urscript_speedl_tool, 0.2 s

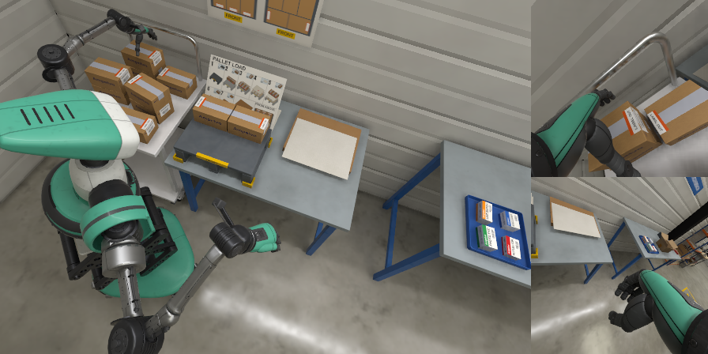R 64 795 252, -1 100 1, 90 0 43, 30, tips 15 24 125, 21 70 125, 4 70 125, -12 70 122, -28 72 109. L -509 931 1287, 1 100 0, -36 0 -93, 96, tips 15 28 114, 21 -122 114, 4 -123 115, -13 -123 111, -29 -119 91. Base. Camera 1160, 9 85 51, 99 -11 0

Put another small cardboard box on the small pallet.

speedl(in_tool([0.000, 0.000, 0.000, 0.00, 0.00, 0.00]), a=5) # right
rq_move(174) # right
set_thumb([0.000, 0.000, 0.000]) # right
set_index([0.000, 0.000, 0.000]) # right
set_middle([0.000, 0.000, 0.000]) # right
set_ring([0.000, 0.000, 0.000]) # right
set_little([0.000, 0.000, 0.000]) # right
speedl(in_tool([-0.165, -0.056, -0.013, 0.00, 0.00, 0.00]), a=5) # left
rq_move(0) # left
set_thumb([0.000, 0.000, 0.000]) # left
set_index([0.000, 0.000, 0.000]) # left
set_middle([0.000, 0.000, 0.000]) # left
set_ring([0.000, 0.000, 0.000]) # left
set_little([0.000, 0.000, 0.000]) # left
set_base([0.000, 0.000, 0.00])
